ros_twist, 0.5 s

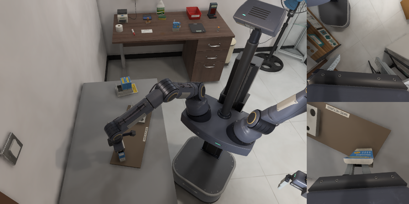R 568 -374 928, -16 -15 -98, 56 80 -22, 20. L 377 422 1088, 0 0 -100, 0 100 0, 110. Base. Camera 936 130 1930, -55 -40 -73, -59 81 0

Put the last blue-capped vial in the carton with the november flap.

right_twist: {linear: {x: 0.000, y: 0.000, z: -0.018}, angular: {x: -0.01, y: -0.01, z: 0.00}}
right_gripper: {position: 0.020}
left_twist: {linear: {x: 0.000, y: 0.000, z: 0.000}, angular: {x: 0.00, y: 0.00, z: 0.00}}
left_gripper: {position: 0.110}
cmd_vel: {linear: {x: 0.000, y: 0.000}, angular: {z: 0.000}}
